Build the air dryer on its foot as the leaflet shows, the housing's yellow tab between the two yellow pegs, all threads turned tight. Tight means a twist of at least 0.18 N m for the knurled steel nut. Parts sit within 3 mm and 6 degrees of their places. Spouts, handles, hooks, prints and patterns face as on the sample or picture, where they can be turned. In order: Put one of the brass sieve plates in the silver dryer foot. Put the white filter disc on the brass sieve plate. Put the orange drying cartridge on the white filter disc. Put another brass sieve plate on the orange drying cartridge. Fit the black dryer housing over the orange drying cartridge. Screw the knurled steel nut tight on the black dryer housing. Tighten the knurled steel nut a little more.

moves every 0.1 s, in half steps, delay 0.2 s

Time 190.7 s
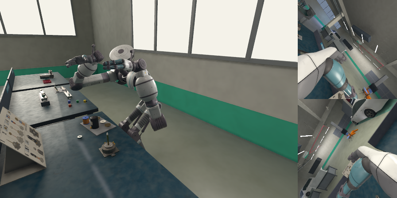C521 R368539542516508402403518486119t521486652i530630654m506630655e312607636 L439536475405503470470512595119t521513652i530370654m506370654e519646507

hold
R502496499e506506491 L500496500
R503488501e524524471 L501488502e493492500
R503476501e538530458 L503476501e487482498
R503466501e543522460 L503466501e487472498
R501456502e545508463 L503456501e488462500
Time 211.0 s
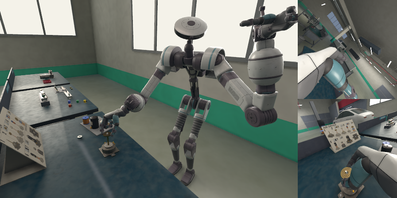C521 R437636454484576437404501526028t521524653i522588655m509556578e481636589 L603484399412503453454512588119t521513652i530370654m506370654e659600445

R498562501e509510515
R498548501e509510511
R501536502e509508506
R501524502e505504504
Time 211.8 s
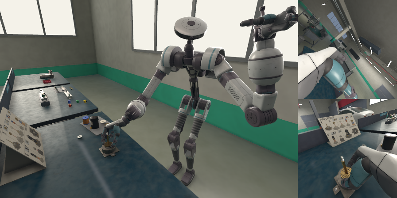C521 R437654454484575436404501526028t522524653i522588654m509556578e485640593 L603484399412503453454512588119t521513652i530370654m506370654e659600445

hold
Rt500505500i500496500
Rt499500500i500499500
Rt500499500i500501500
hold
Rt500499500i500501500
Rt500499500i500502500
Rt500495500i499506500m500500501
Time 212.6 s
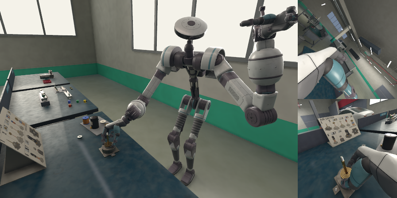C521 R437654454484575436404501526030t522522654i522588654m509556578e485640593 L603484399412503453454512588119t521513652i530370654m506370654e659600445

Rt499491500i499513500m500499506
Rt499487499i499518499m500500507
Rt499488499i499521499m500500507
Rt500490500i500515500m500500507
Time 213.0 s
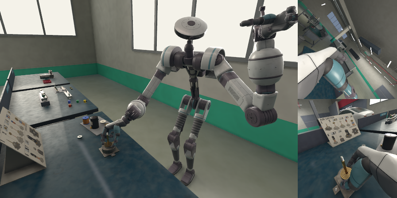C521 R437654454484575436404501526039t522516654i522595654m509555582e485640593 L603484399412503453454512588119t521513652i530370654m506370654e659600445

R500498500t500491500m500499506
Rt500493501i500504501m500499505
Rt500497500i500501500m500499503
Rt500499500
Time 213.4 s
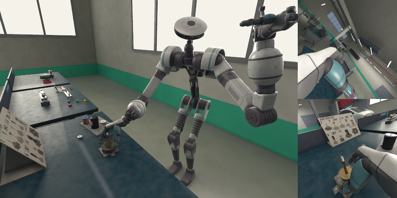C521 R437654454484576437404501526062t521503653i521614654m509555590e485640593 L603484399412503453454512588119t521513652i530370654m506370654e659600445

Rm500500501
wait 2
R501490506
R504472518
R506454536
R507440557500498500500e478494544
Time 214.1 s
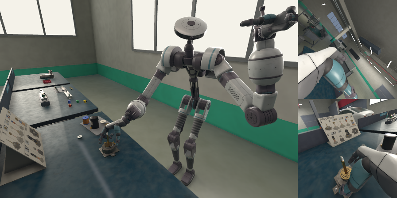C521 R437653455484576437404501527064t521501653i521615654m509554593e485640594 L603484399412503453454512588119t521513652i530370654m506370654e659600445

R504440575502496499500e472490562
R496448589502496499500e473490578
R488460596502494499500e475488590
R484468601e476486599
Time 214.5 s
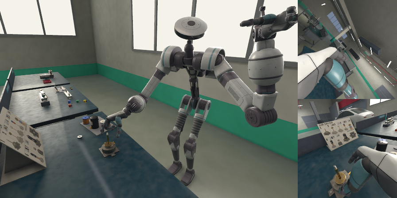C521 R438642466484576436403501525064t521501653i521615654m509554593e482639603 L603484399411503454454512588119t521513652i530370654m506370654e659600445

R478470602503496501500e475480602
R474474603503496501500e477474603
R466474601502496499500e476466606
R456474597502496499500e477458603
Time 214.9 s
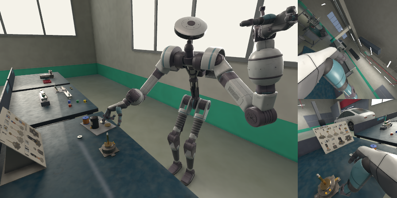C521 R435634487486576437403501522064t521501653i521615654m509554593e476636623 L603484399411503454454512588119t521513652i530370654m506370654e659600445

R449472592502494499500e477452601
R444472588e479446600
R441476588502496499500e481440599
R438480587500496500500e485436598
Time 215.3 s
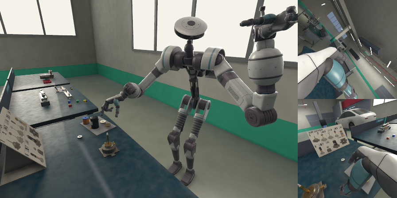C521 R427628508488577437402501519064t521501653i521615654m509554593e472627645 L603484399411503454454512588119t521513652i530370654m506370654e659600445

R443500587500496500500e497440598
R451528584503496501500e511446594
R460556576503496501500e523458584
R471576567500496500500
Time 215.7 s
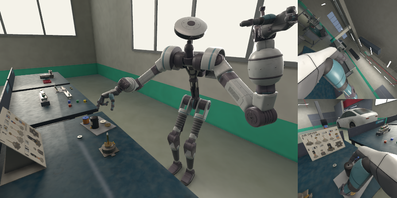C521 R414625527490577437401501516064t521501653i521615654m509554593e469614667 L603484399411503454454512588119t521513652i530370654m506370654e659600445

R480584559500496500500
R483578553
R486562542501498502500e524494532
R490546530e514492522
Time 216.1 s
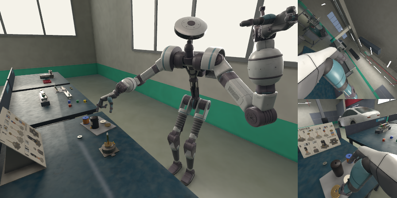C521 R407639542493578437401501512064t521501653i521615654m509554593e475608682 L603484399411503454454512588119t521513652i530370654m506370654e659600445

R493526519e507496512
Re505502504
hold
hold
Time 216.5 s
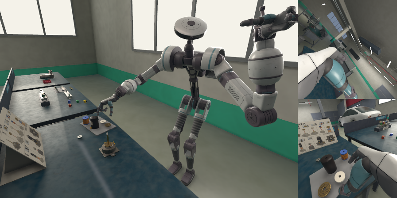C521 R405650549493578437401500511064t521501653i521615654m509554593e479607687 L603484400412503453454512588119t521513652i530370654m506370654e659600445

hold
R499522475t500502500i500496500
R500542453499498498500t500505500i500493500
R498548450497500499500t500508500i500490500
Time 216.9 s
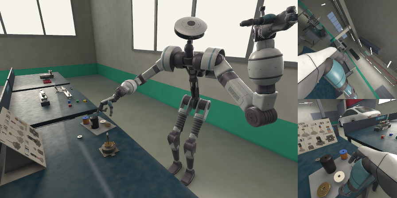C521 R405650549493578437401500511064t521501653i521615654m509554593e479607687 L603484399412503453454512588119t521513652i530370654m506370654e659600445

R498540462497500499500t500510500i500489500
R500528477t500511500i500489500
R499514491t500511500i500489500
R500506500t500510500i500489500
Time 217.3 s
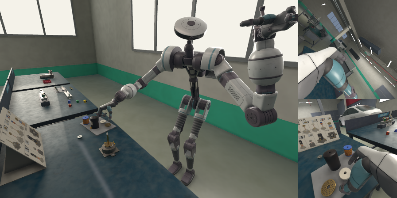C521 R405659540494577437401501511051t521508653i521605654m509554593e480617678 L603484399412503453454512588119t521513652i530370654m506370654e659600445

Rt500510500i501489501
R500502500t500509500i501489501
Rt500509500i501495500
Rt500499500i500497499
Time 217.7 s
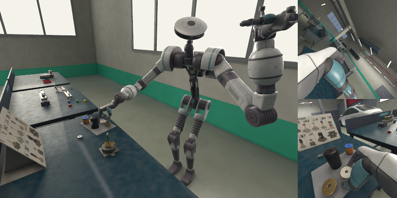C521 R404661539494577436401501511033t521520653i522592655m509554593e481618677 L603484400412503453454512588119t521513652i530370654m506370654e659600445

Rt500502499i500494498m500500499
R500498500t500505499i501490498m500499496
R502480496t500507499e492492502
R507458493500502500500t500509499m500500496e488488500
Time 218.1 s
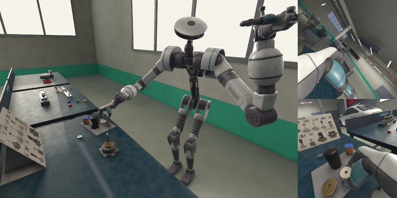C521 R404661539494577436401501511029t522522654i522589655m509554593e481618677 L603484399412503453454512588119t521513652i530370654m506370654e659600445

R526442477500504500500m500500496e490498487
R543440460501504502500m500500496e492514472
R559452443501504502500t501509499i501492499m500500496e498534454
R568466435502504499500e503546440
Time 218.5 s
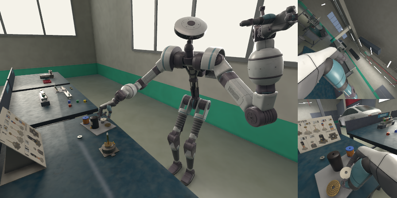C521 R407653537493577436401501512028t521522653i522588654m509554588e479617676 L603484400412503453454512588119t521513652i530370654m506370654e659600445

R569470429502506499500m500500496e507550428
R566468427e507548419
R559468420500504500500m500500496e503544409
R548472414500504500500e498542398
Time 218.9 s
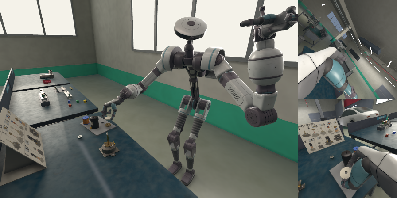C521 R420645523490577437401501516028t522522653i522588655m509554583e480626664 L603484399412503453454512588119t521513652i530370654m506370654e659600445

R532468407500504500500m500501498e494534387
R519470404502504499500e492526380
R503468402500506500500e490514380
R496472402
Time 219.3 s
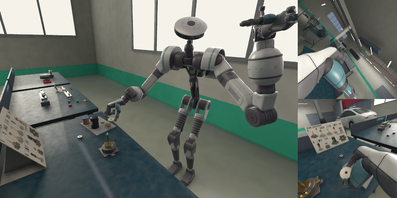C521 R431638505488577438402501519028t522522653i522588655m509554579e480635642 L603484399412503453454512588119t521513652i530370654m506370654e659600445

R494472403501504502500
R497472403501506502500
R502478407500506500500e499492395
R510484417500504500500e500490411
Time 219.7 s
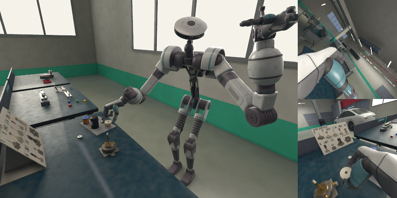C521 R430631484486578439403500523029t522522653i522588655m509555579e478637616 L603484399412503453454512588119t521513652i530370654m506370654e659600445

R514490438e504492434
R514496458e508498455
R508498479e505498478
Re503500493
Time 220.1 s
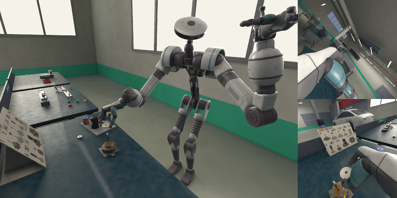C521 R432628467484578440403500526029t522522653i522588655m509555579e478636597 L603484399412503453454512588119t521513652i530370654m506370654e659600445

hold
hold
R506500487497502499500
R511500472495502499500
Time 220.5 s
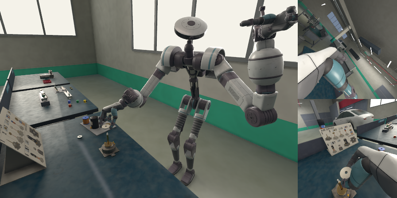C521 R433628464484578439403500526029t522522653i522588655m509555579e479635594 L603484399412503453454512588119t521513652i530370654m506370654e659600445

R516502462496500500500
R516506465
R512510474e505498481
R505512485
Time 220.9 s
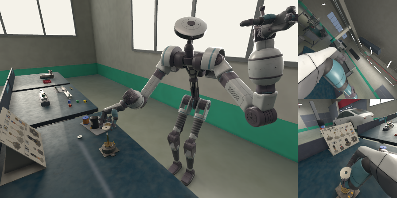C521 R435628459484576438404501526029t522522653i522588655m509555579e481636590 L603484399412503453454512588119t521513652i530370654m506370654e659600445

R501518495
R502522499
R501526502
R500528500
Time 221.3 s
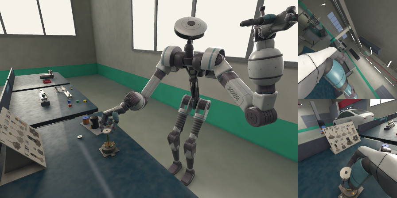C521 R437631455484576437404501526029t522522653i522588655m509555579e482636587 L603484399412503453454512588119t521513652i530370654m506370654e659600445

R500542500e506508513
R500556500e509510515
R498566501e513512518
R500562500e514512515
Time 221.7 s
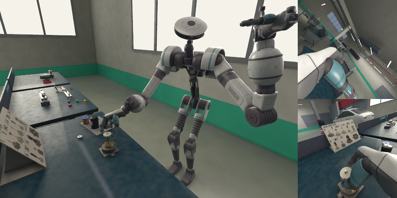C521 R437637455484576437404501526029t522522653i522588655m509555579e484638589 L603484399412503453454512588119t521513652i530370654m506370654e659600445

R501546502
R501528502
R500514500
R498512501
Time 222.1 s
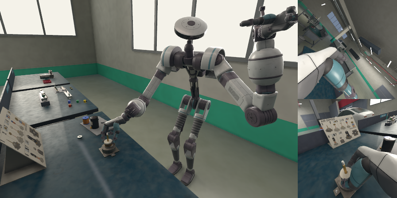C521 R437650455484576438403501526029t522522653i522587655m509555579e487640592 L603484399412503453454512588119t521513652i530370654m506370654e659600445

R498508501
R500504500
hold
hold
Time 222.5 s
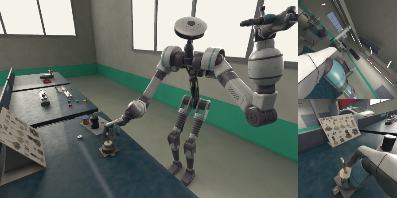C521 R437653455484576437404501526029t522522653i522587655m509555579e488641593 L603484399412503453454512588119t521513652i530370654m506370654e659600445

Rt500507499i501494499m500501500
Rt500502500i500498500m500501500
Rt500499500i500501500m500499500
Rm500499500
Rt500499500i500501500
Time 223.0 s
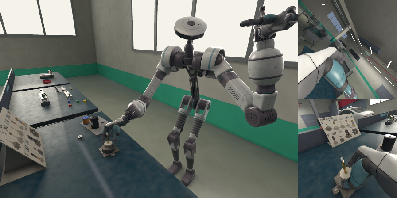C521 R437653455484576437404501526030t522522653i522588655m509556579e488641593 L603484399412503453454512588119t521513652i530370654m506370654e659600445

Rt500499500i500501500
Rt500497500i500503500
Rt500494500i499508500m500500504
Rt500492500i499511500m500500507
Rt500490500i500512500m500501509
Rt500489500i500512500m500500508
Rt500489500i500512500m500500507
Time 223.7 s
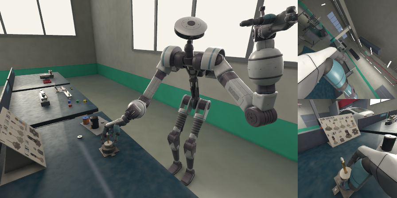C521 R437653455484576437404501526040t522516653i521596655m509554582e488641593 L603484399412503453454512588119t521513652i530370654m506370654e659600445

Rt500489500i500511500
Rt500494500
Rm500500501
Rt500501500
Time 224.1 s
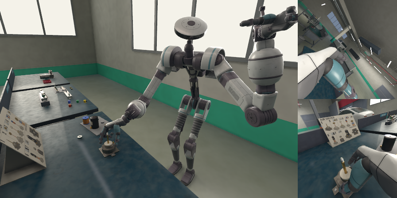C521 R437653455484576437404501526060t522503654i521611655m509554592e488641593 L603484399412503453454512588119t521513652i530370654m506370654e659600445

hold
R500498500
R499496503
R503486517
R505474535500502500500
R498460555500504500500e486500539
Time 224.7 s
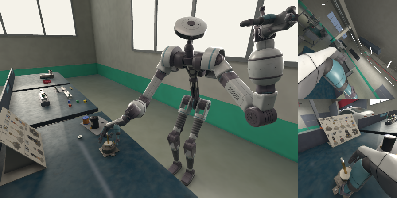C521 R437652455484576437404501526064t521500654i522615655m509554592e488641593 L603484399412503453454512588119t521513652i530370654m506370654e659600445

R486454569500504500500e478496553
R465462577500506500500e475494560
R450472580500508500500e478492560
R440478579500508500500e479490562
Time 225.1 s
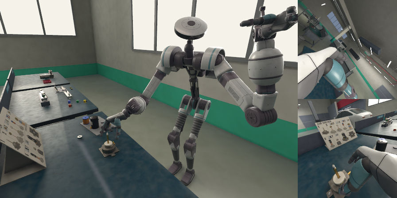C521 R436645466482576438404501528064t521500654i522615655m509554592e485641601 L603484399412503453454512588119t521513652i530370654m506370654e659600445

R438480578498508501500e478486563
R438484578498508501500e478486563
R438482578500506500500e478484563
R438480578500506500500e479482562
